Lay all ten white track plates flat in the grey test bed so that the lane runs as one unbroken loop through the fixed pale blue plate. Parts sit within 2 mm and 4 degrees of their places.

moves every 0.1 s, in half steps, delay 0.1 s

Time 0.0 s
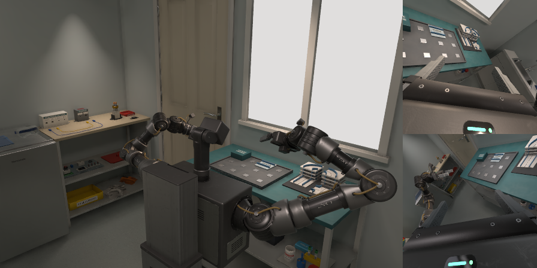C519 R581621574473544586592539509110e641619477 L519648671593536501517459410110e411666658

hold
R500498500 L500498500
R500492500e500492500 L500492500e500492500
R500484500e500484500 L500484500e500484500
R500476500e500476500 L500476500e499476499
R500470500e500470500 L499470499e499468499
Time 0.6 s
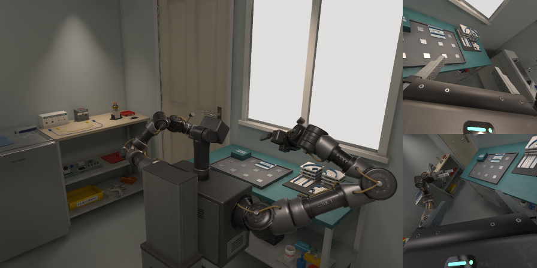C519 R581619574473544586592539509110e641617477 L519647671593536501517459410110e411664658

R500464500e500464500 L499462499e500462500
R499456499e500458500 L500454500e505458503
R499448499e499454501 L500448500e507456505
R500450500e499456501 L500452500e505456503
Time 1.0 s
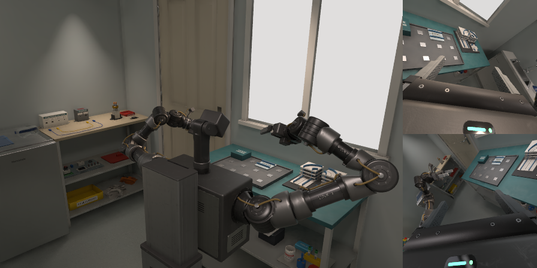C519 R581612574473543586592539509110e641610477 L519639671593536501517459410110e411657658

R500458500e500460500 L501458499e504460502
R500462500e500460500 L501460499e501462501
R501460499e501460499 L500460500e500460500
R501458499e501458499 L500460500e499458499
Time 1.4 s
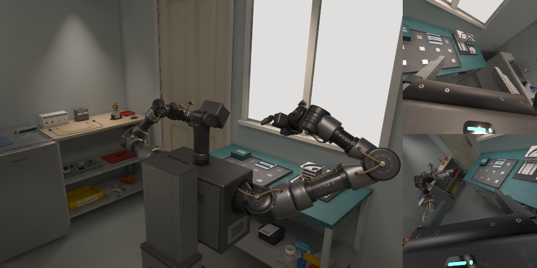C519 R581602574473544586592539509110e640601477 L519629671593536501517459410110e412648659

R500458500e500456500 L500456500e499456499
R500456500e500456500 L500456500e499456499
R500456500e500456500 L500456500e500456500
R500454500e500454500 L500454500e500454500
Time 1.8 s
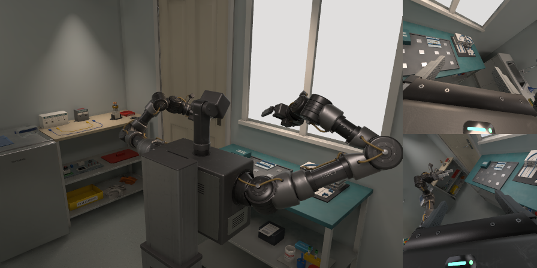C519 R581593574473544586592539509110e641592477 L519620671593536501517459410110e412639659

R499456499e500456500 L500456500e499454499
R499456499e500456500 L499456499e500456500
R500458500e500456500 L499456499e499456499
R500454500e500454500 L501454499e500454500
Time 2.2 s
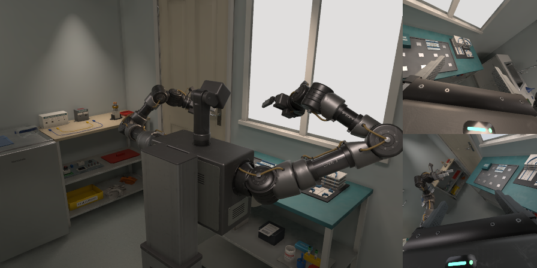C519 R581583574473544586592539509110e640582477 L519610671593536501517459410110e412629659

R500454500e500456500 L501456499e501456501
R500456500e500456500 L500456500e500456500
R500456500e500456500 L500456500e500456500
R500458500e500458500 L500458500e499458499
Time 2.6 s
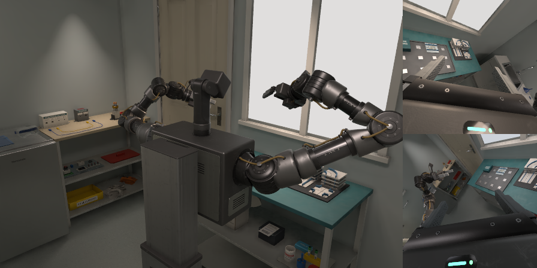C519 R581574574473544586592539509110e640572477 L519601671593536501517459410110e412620659

R500460500e500460500 L500460500e499458499
R500460500e500460500 L500458500e500460500
R500460500e500460500 L500458500e500460500
R500458500e500460500 L500458500e500460500
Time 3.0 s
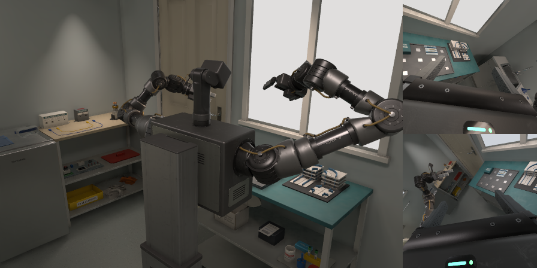C519 R581565574473544586592539509110e640564477 L519592671593536501517459410110e412611659

R500460500e500460500 L500462500e500462500
R499462499e500462500 L499462499e500462500
R499462499e500462500 L499462499e500462500
R500462500e500462500 L500460500e499460499
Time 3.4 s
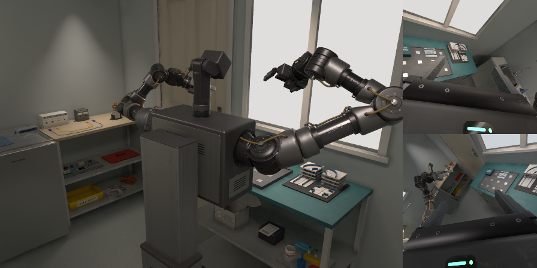C519 R580557574473544586592539509110e640555477 L519584671593536501517459410110e412602659

R500464500e501462499 L500464500e499462499
R501460499e500460500 L500460500e500460500
R501458499e500458500 L500458500e500458500
R500458500e500458500 L500458500e500458500
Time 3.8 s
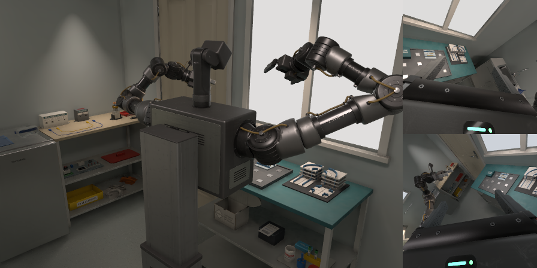C519 R581548574473544586592539509110e641547477 L519575671593536501517459410110e412594659

R500462500e500460500 L500462500e499460499
R500468500e501462499 L500468500e495462497
R500476500e501470499 L500476500e493468495
R500484500e501480499 L500484500e495478497
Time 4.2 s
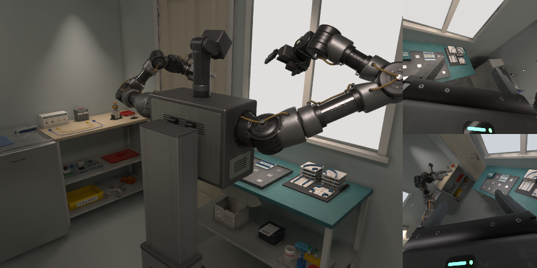C519 R581540574473544586592539509110e641538477 L519567671593536501517459410110e411585658

R500490500 L500490500
hold
hold
hold
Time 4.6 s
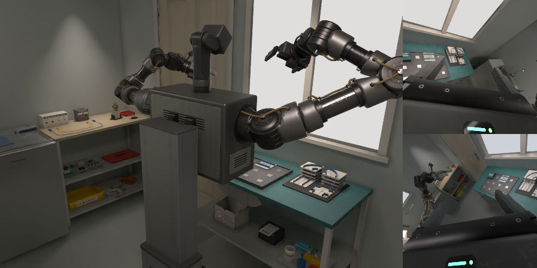C519 R581538574473544586592539509110e641536477 L519565671593536501517459410110e411583658

hold
hold
B500500502
B500500509
B500500518
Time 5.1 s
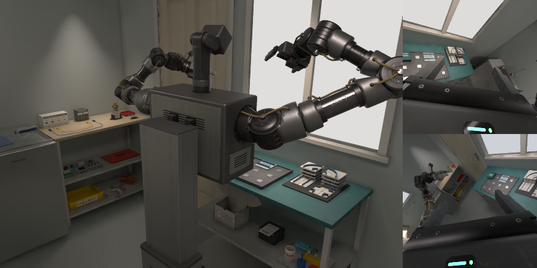C519 R580538574473544586592539509110e641536477 L519565671593536501517459410110e411583658

B500500528
L496500501 B500500536
B500500544
B500500551
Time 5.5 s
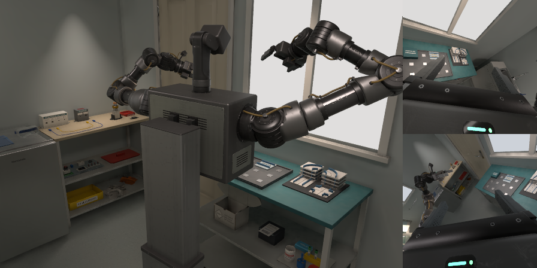C519 R576538580466543584591539516110e644536488 L508565672593536509524459412110e400583651

L497498500 B500500558
R498500501 B500500564
B500500570
L497500499 B500500573
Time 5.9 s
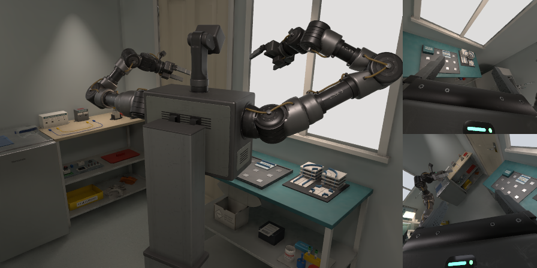C519 R565538593452543576586539531110e647536514 L481565672590536524539459417110e379583632

B500500577
B500500580
R499498498 B500500581
B500500583
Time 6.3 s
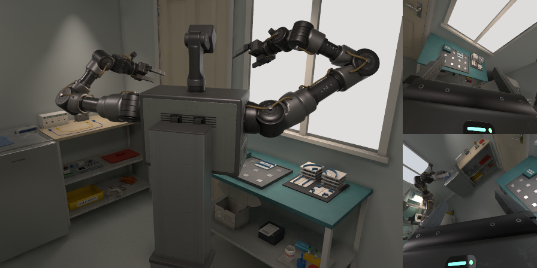C519 R546538607436544564577539550110e644536549 L447565664582536544556459428110e357583602

B500500581
B500500580
B500500579
B500500574
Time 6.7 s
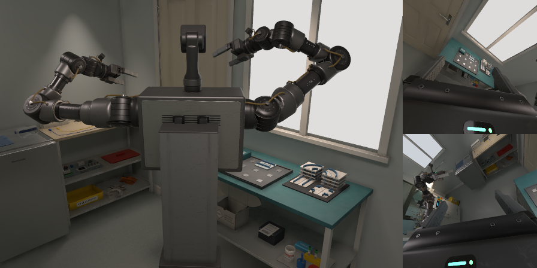C519 R523538617423544546562539568110e633536584 L413565647569536563572459444110e341583565

B500500571
B500500565
B500500559
B500500552
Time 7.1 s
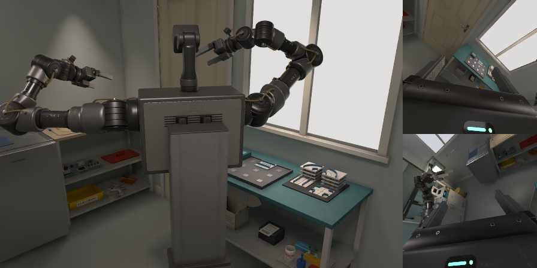C519 R502538620415544528546539580110e616536612 L387565626554536576583459461110e335583531

B500500544
B500500538
R504500501 B500500529
L504500501 B500500520
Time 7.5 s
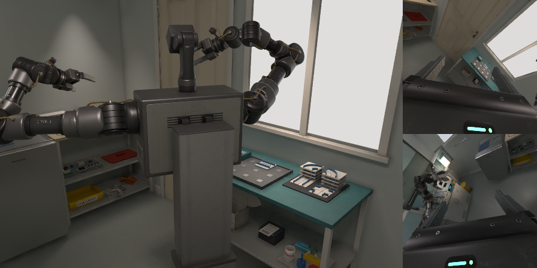C519 R488538620411544516535539585110e602536628 L374565610542536583587459473110e335583508

L503500503 B500500511
R504500500
hold
hold
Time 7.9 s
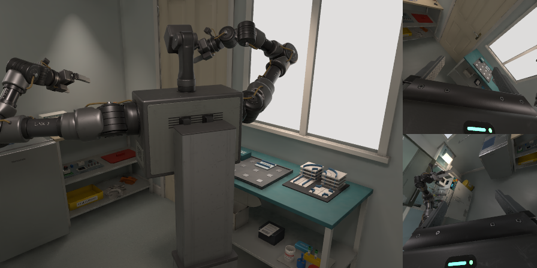C519 R484538619411544513531539587110e598536632 L370565605539536585588459477110e335583502

hold
hold
hold
B505500495
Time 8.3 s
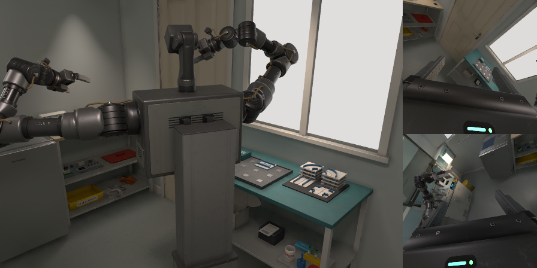C519 R485538619411544513531539587110e598536632 L371565606539536585588459477110e335583502

B513500484
B524499470
L501504513 B534499458
B543498449
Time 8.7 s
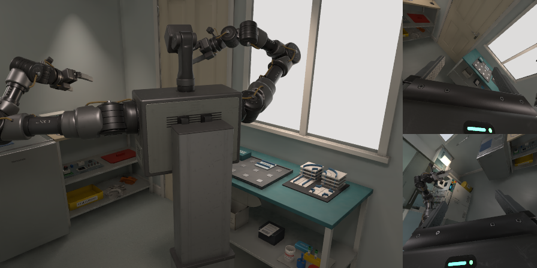C519 R487538623412543517535539585110e601536632 L373565614543535583587459472110e333583515

R502504513 L501504515 B550497441
B556497432
B559496430
B563496424
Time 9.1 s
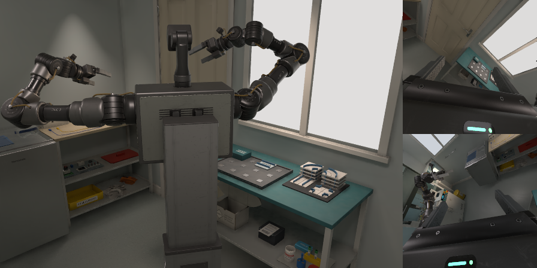C519 R499538645416544532550539577110e613536632 L385566657557536574581459458110e328583564

R506500501 L506498501 B565495422
B564495424
B560496428
B555496435
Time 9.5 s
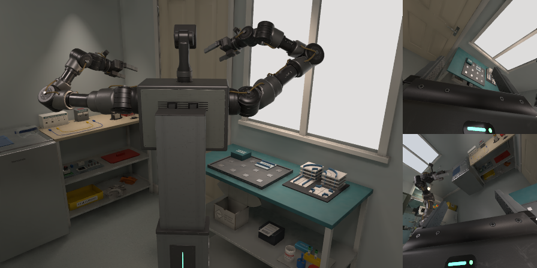C519 R520538667426544551567539564110e628536628 L412565706573536559569459440110e335583629

B550497441
B542498451
L496496491 B533498461
R494498493 B524499470
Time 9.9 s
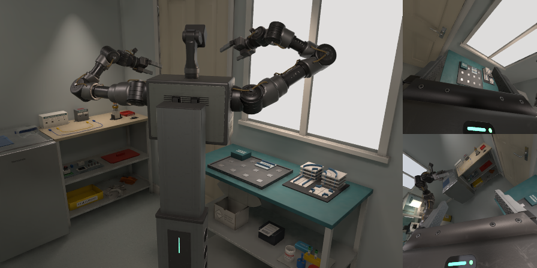C519 R541538682436544563577539551110e639536624 L442565739582536545557459429110e351583677

L495498495 B514499484
R494498493
L491496490
R493496492
